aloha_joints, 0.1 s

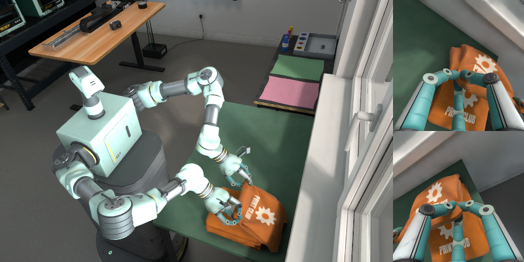R joints 107 26 -113 105 -145 77 37, 634 -99 146, 67 2 -74, -62 -53 -58, 3, tips 0 -11 145, 6 3 143, -9 5 144. L joints 110 19 -116 104 -144 78 47, 627 67 144, 67 2 -74, 66 -47 59, 4, tips 0 12 145, 7 -3 143, -8 -5 143. Torso joints 250. Base. Camera 796 -624 1094, -35 64 -68, 91 40 -9
[1.915, 0.330, -2.031, 1.811, -2.514, 1.366, 0.826, 0.03, 0.000, 0.012, 0.145, 0.007, -0.003, 0.143, -0.008, -0.005, 0.143, 1.869, 0.455, -1.965, 1.832, -2.529, 1.336, 0.649, 0.02, 0.000, -0.011, 0.145, 0.006, 0.003, 0.143, -0.009, 0.005, 0.144, 0.250, 0.000, 0.000, 0.000]

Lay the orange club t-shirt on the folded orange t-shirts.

[1.916, 0.327, -2.057, 1.874, -2.554, 1.383, 0.894, 0.00, 0.000, -0.002, 0.136, -0.010, 0.005, 0.131, 0.008, 0.005, 0.132, 1.858, 0.468, -1.979, 1.898, -2.581, 1.362, 0.701, 0.01, 0.000, 0.004, 0.136, -0.010, -0.006, 0.131, 0.009, -0.006, 0.132, 0.251, 0.000, 0.000, 0.000]
